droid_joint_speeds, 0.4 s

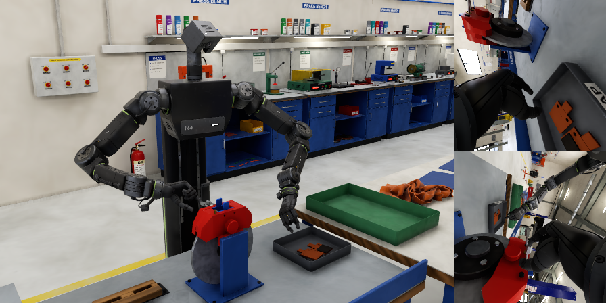R joints 6 53 -19 103 124 -47 -142, 481 -192 1017, 76 47 -45, -41 88 22, 19, tips 12 18 104, 14 63 105, 6 36 62, -8 34 55, -18 33 50. L joints 31 51 -68 99 18 -26 -7, 508 186 863, 53 20 -82, -39 92 -2, 18, tips 13 -18 105, 13 -61 106, 5 -37 61, -9 -34 54, -18 -32 49. Torso joints 845. Base. Camera 1657 -659 1526, -87 43 -25, 45 89 -2

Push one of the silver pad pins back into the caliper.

[0.27, -0.10, -0.15, -0.21, -0.03, -0.06, 0.02, 0.78, 0.000, 0.000, 0.000, 0.000, 0.000, 0.000, 0.000, 0.000, 0.000, 0.000, 0.000, 0.000, 0.000, 0.000, 0.000, -0.20, -0.13, 0.10, 0.53, -0.61, -0.21, 0.13, 0.78, 0.000, 0.000, 0.000, 0.000, 0.000, 0.000, 0.001, 0.001, 0.003, 0.000, 0.000, 0.003, 0.000, 0.000, 0.000, 0.003, 0.000, 0.000, 0.000]
